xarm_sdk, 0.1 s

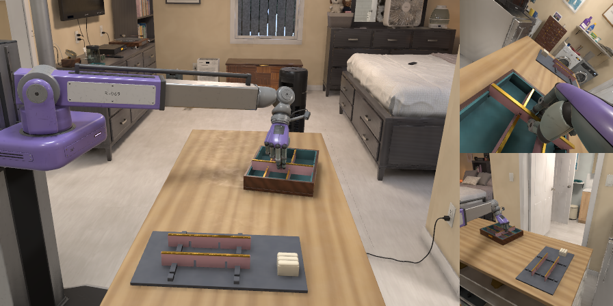R 746 240 67, 2 0 -100, 0 -100 0, 1, tips 16 38 122, 24 54 121, 6 54 122, -8 28 64, -17 31 56. Base. Camera 894 -1112 618, -22 91 -35, 97 24 0
arm.set_servo_cartesian([746.4, 240.0, 66.6, 179.9, -1.0, 0.2])
arm.set_gripper_position(10)
arm.move_thumb(15.6, 38.1, 121.7)
arm.move_index(23.7, 54.2, 121.0)
arm.move_middle(6.4, 54.3, 122.3)
arm.move_ring(-8.3, 28.3, 64.1)
arm.move_little(-17.4, 31.0, 56.4)
base.move(0.0, 0.0, 0.0)

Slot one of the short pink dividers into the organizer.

arm.set_servo_cartesian([744.9, 239.5, 61.3, 179.9, -1.0, 0.2])
arm.set_gripper_position(0)
arm.move_thumb(16.1, 46.3, 118.7)
arm.move_index(22.4, 50.6, 120.0)
arm.move_middle(5.7, 49.7, 120.0)
arm.move_ring(-8.2, 28.4, 63.4)
arm.move_little(-16.5, 30.8, 57.9)
base.move(-0.1, 0.0, 0.0)
